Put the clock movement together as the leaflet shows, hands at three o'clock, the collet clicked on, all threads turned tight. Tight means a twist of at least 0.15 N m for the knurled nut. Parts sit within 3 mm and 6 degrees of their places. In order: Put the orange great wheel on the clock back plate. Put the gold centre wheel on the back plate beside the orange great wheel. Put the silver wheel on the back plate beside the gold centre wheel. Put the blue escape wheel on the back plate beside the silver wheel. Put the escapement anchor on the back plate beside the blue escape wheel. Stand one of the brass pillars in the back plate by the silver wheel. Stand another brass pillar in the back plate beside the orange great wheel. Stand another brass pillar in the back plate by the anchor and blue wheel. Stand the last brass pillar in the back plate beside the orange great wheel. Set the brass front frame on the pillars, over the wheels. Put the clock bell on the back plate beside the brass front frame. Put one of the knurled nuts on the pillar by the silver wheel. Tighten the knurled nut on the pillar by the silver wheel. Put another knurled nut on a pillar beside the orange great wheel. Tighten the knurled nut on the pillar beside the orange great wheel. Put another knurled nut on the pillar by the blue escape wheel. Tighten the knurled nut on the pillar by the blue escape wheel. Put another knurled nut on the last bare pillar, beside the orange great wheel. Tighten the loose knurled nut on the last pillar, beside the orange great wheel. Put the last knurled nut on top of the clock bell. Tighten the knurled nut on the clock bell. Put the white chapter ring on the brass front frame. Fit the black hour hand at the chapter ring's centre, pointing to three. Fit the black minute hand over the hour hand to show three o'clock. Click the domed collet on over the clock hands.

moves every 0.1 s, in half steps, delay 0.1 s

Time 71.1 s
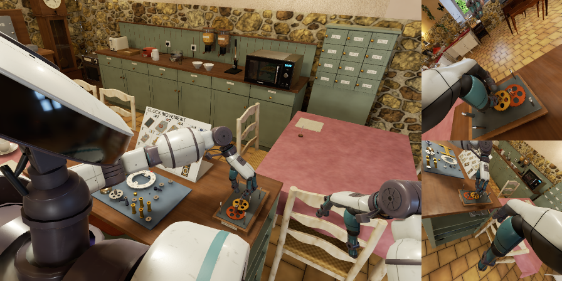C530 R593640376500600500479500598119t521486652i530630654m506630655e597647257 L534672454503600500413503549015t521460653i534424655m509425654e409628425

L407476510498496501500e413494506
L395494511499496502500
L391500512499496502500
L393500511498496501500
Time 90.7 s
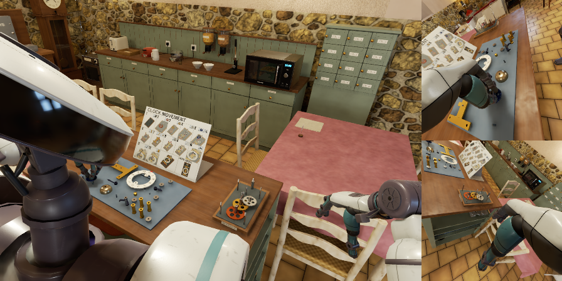C530 R593640376500600500479500598119t521486652i530630654m506630655e597647257 L362684490499600500400499499001t521454653i534432655m509433655e310613388

L534428495t500494498
L562438492i499504498e500480506
L584458489i499505498m500502499e507490513
L600476488e515504517
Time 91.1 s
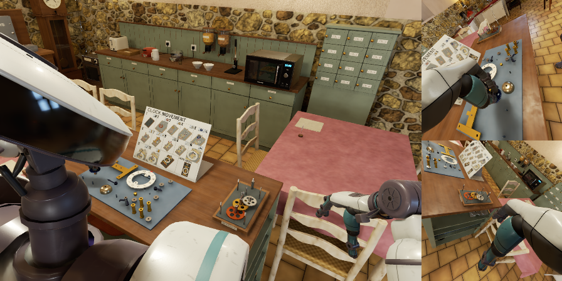C530 R593640376500600500479500598119t521486652i530630654m506630655e597646257 L374671488499600500400499499000t521453653i534432655m509433655e309609389

L604494486498500499500t501494499e520514520
L604498487e524518521
L604498487e526516522
L604500486501500498500
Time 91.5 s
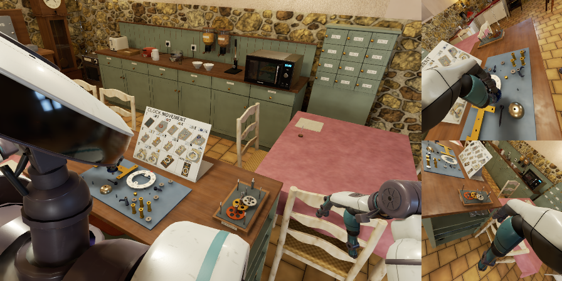C530 R593640376500600500479500598119t521486652i530630654m506630655e597647257 L396670486499600499400499499000t521453653i535432655m509433654e315612394

L604500486
L604498487499500498500
L604500486499500498500
L604502486e541516531
